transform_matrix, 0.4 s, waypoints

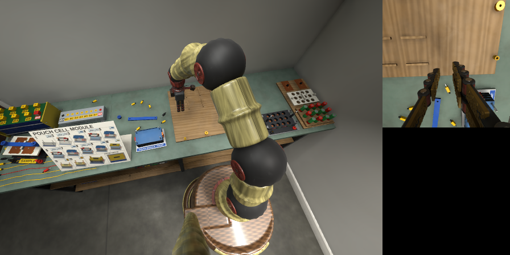R 589 207 155, -1 1 -100, -99 -12 0, 27. Camera 41 189 942, 45 -4 -89, -9 -100 0
matrix: 0.118 -0.993 -0.005 0.589 -0.993 -0.118 0.009 0.207 -0.010 0.004 -1.000 0.155; gripper: 0.027

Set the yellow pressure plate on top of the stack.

matrix: 0.109 -0.994 0.001 0.676 -0.994 -0.109 -0.001 0.072 0.001 0.000 -1.000 0.154
